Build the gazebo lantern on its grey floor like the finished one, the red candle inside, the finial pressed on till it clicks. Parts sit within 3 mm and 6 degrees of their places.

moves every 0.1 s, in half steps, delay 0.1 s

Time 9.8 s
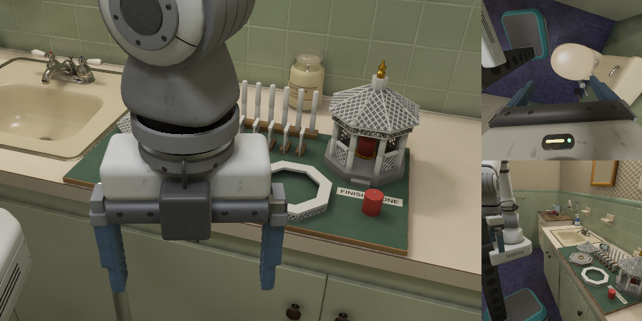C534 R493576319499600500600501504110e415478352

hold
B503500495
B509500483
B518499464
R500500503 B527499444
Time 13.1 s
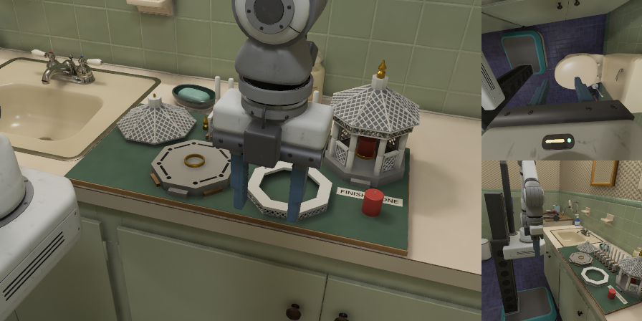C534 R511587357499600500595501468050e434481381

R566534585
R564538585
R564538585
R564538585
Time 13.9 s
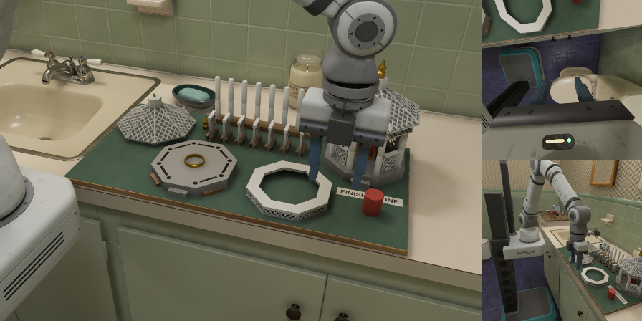C534 R539604394499600500595501469050e461494392

R563544582501498498500
R563546582
R561548581
R561550581
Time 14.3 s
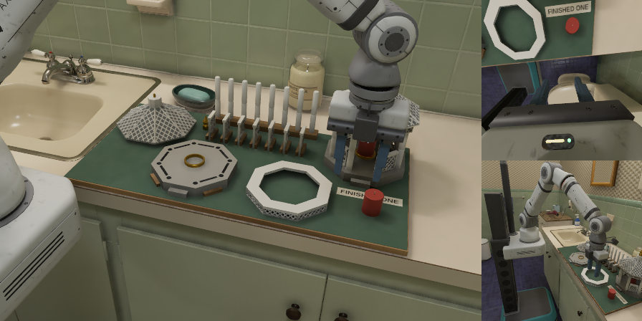C534 R552613412500600500595500470050e474506401

R560552579500498500500
R559552576
R550550566501498498500
R538546551
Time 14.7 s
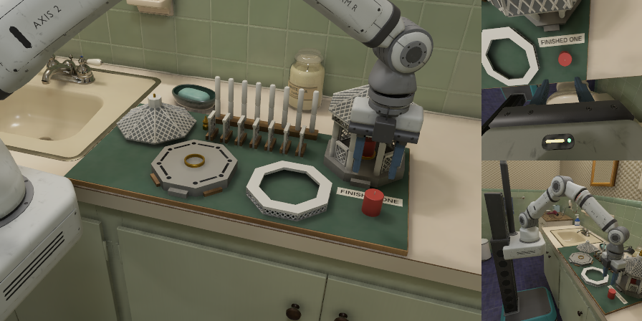C534 R564624428499600499596500471050e484521409

R522534528
R509520510
R502508501
hold
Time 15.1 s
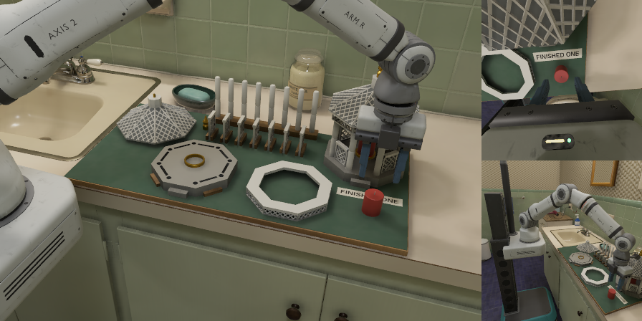C534 R567629431500600500596500472050e487526412

hold
hold
hold
R497516497
R496534494
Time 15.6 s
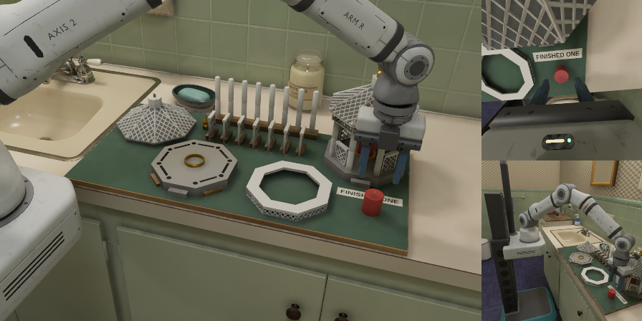C534 R567630431500600500596500471050e487526412

R498544495
R499542497
R498540499
R498538499500500500482
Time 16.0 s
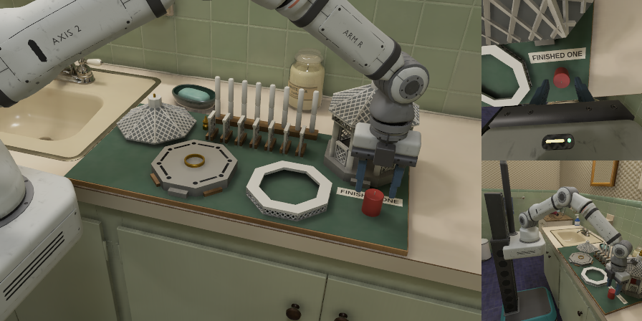C534 R566639430500600500596500471050e490530412

R500524500
R500510500
hold
hold
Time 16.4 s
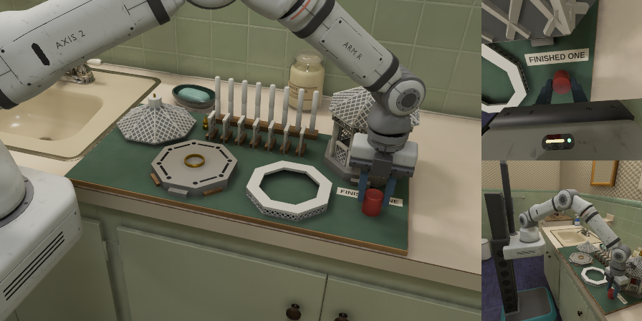C534 R566643430500600500596500471035e491532412

hold
R500500500500500500497
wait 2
R500496500
R497490501
R488474504
R473460509
R443456521
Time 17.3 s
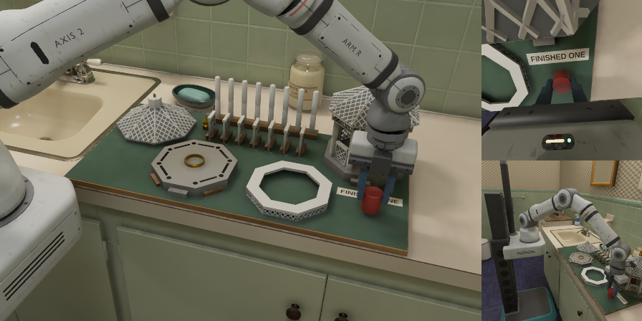C534 R564639431500600500596500471035e488527412

R416462530
R398470536
R393476538
R391480539
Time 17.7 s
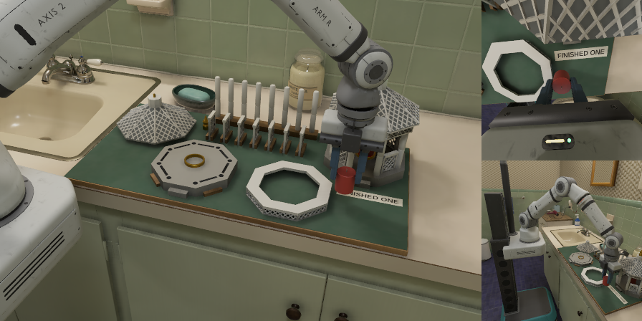C534 R547632437501600500596499472035e476512415

R391484539
R391486539
R392490540
R392492540
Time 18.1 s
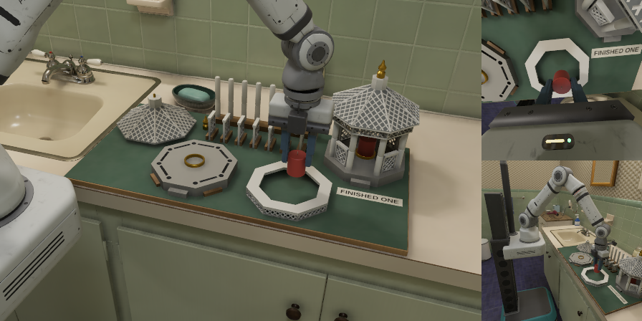C534 R524629445501600500596499471035e464501419

R391494539
R391496539
R391498539501500503500
R391502538
